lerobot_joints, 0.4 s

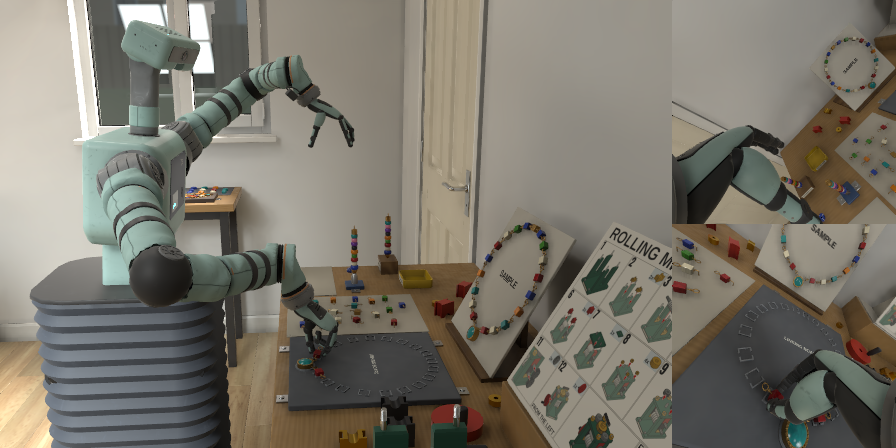R joints 30 72 -47 126 63 -83 109, 397 -277 26, -15 18 -97, 93 -32 -20, 3, tips 13 29 105, 13 51 105, 6 37 56. L joints 119 70 -78 116 118 -100 105, 457 134 392, 0 0 -100, -100 0 0, 81, tips 13 10 103, 18 -89 104, 3 -90 105. Torso joints 268. Base. Camera 352 -1386 567, 7 97 -24, 100 -8 -1
{"right_j1.pos": 29.8, "right_j2.pos": 72.3, "right_j3.pos": -47.1, "right_j4.pos": 126.3, "right_j5.pos": 62.7, "right_j6.pos": -83.3, "right_j7.pos": 109.3, "right_grip.pos": 4, "right_thumb_x.pos": 13.3, "right_thumb_y.pos": 28.7, "right_thumb_z.pos": 104.6, "right_index_x.pos": 13.3, "right_index_y.pos": 51.3, "right_index_z.pos": 104.9, "right_middle_x.pos": 5.5, "right_middle_y.pos": 37.4, "right_middle_z.pos": 55.6, "left_j1.pos": 119.1, "left_j2.pos": 69.7, "left_j3.pos": -78.1, "left_j4.pos": 116.3, "left_j5.pos": 118.4, "left_j6.pos": -99.7, "left_j7.pos": 105.0, "left_grip.pos": 100, "left_thumb_x.pos": 12.7, "left_thumb_y.pos": 10.3, "left_thumb_z.pos": 103.3, "left_index_x.pos": 17.8, "left_index_y.pos": -89.0, "left_index_z.pos": 104.3, "left_middle_x.pos": 3.4, "left_middle_y.pos": -89.5, "left_middle_z.pos": 105.2, "t1.pos": 268.3, "forward.pos": 0.0, "left.pos": 0.0, "turn_left.pos": 0.0}

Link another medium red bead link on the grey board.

{"right_j1.pos": 33.1, "right_j2.pos": 68.5, "right_j3.pos": -50.8, "right_j4.pos": 127.1, "right_j5.pos": 61.3, "right_j6.pos": -95.6, "right_j7.pos": 114.9, "right_grip.pos": 0, "right_thumb_x.pos": 12.3, "right_thumb_y.pos": 30.3, "right_thumb_z.pos": 103.6, "right_index_x.pos": 13.2, "right_index_y.pos": 49.3, "right_index_z.pos": 104.9, "right_middle_x.pos": 5.5, "right_middle_y.pos": 37.4, "right_middle_z.pos": 56.6, "left_j1.pos": 119.2, "left_j2.pos": 69.7, "left_j3.pos": -78.1, "left_j4.pos": 116.4, "left_j5.pos": 118.5, "left_j6.pos": -99.7, "left_j7.pos": 105.1, "left_grip.pos": 100, "left_thumb_x.pos": 12.7, "left_thumb_y.pos": 10.3, "left_thumb_z.pos": 103.3, "left_index_x.pos": 17.8, "left_index_y.pos": -89.0, "left_index_z.pos": 104.3, "left_middle_x.pos": 3.4, "left_middle_y.pos": -89.5, "left_middle_z.pos": 105.2, "t1.pos": 268.2, "forward.pos": 0.0, "left.pos": 0.0, "turn_left.pos": 0.0}
